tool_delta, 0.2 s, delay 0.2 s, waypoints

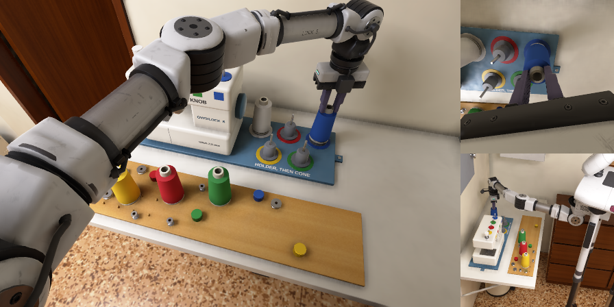R 258 449 543, 0 100 0, 100 0 3, 24. Base. Camera 588, -1 76 65, 100 1 0

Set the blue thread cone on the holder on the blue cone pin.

R501500507500500500510 B500501500
